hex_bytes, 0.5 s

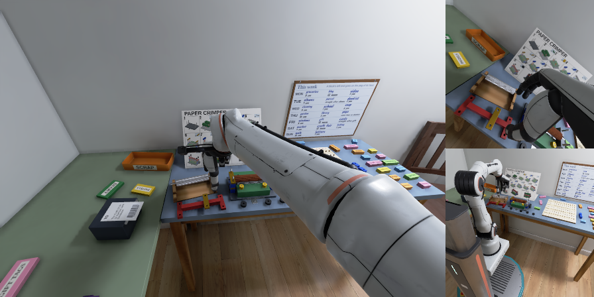R -41 432 481, -3 100 1, -21 -1 98, 84, tips 21 14 176, 34 119 177, 9 120 177, -14 58 93, -31 56 84. Base. Camera 577, 0 54 84, 100 0 0

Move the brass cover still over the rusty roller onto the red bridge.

3B0A728FA8197D192562680080080080080080080080080080080080080A7F2806800800800
